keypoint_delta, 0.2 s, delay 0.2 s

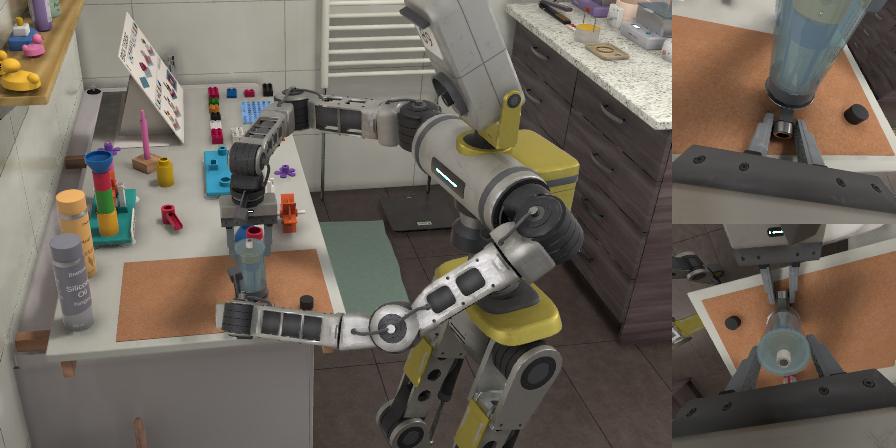R -156 878 1363, 0 100 0, -98 0 -18, 62. L -154 997 1307, -1 58 82, 100 0 1, 30. Base. Camera 1015, 1 51 86, 100 -2 0

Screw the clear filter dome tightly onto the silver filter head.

R500500499478500437523500563 L500500501492500499508500499 B500500500
